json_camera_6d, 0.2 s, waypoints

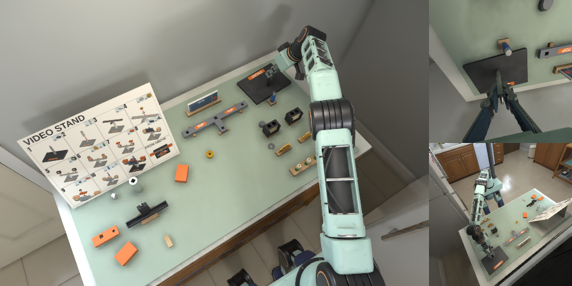R 234 -288 1144, -25 13 96, -81 52 -27, 12. Base. Camera 987, 0 -47 -88
{"arm": {"position": [0.234, -0.288, 1.144], "rotation": [0.533, 0.846, 0.026, -0.809, 0.519, -0.274], "gripper": 0.012}, "base": [0.000, 0.000, 0.000]}

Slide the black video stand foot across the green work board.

{"arm": {"position": [0.233, -0.296, 1.131], "rotation": [0.533, 0.846, 0.032, -0.809, 0.520, -0.273], "gripper": 0.000}, "base": [0.000, 0.000, 0.001]}
